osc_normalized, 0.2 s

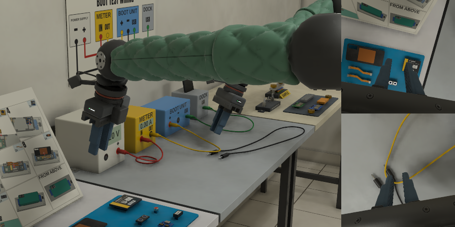R 785 -253 832, 35 23 -91, 55 -84 0, 18. L 988 254 929, 25 -7 -97, -30 -95 0, 26. Base. Camera 588 1404 1349, 19 -94 -27, -98 -20 1

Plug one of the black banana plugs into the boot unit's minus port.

[-0.177, -0.052, -0.060, -0.001, -0.009, 0.120, 0.66, -0.002, -0.002, 0.003, 0.003, -0.002, 0.000, 0.53, 0.000, 0.000, 0.000]
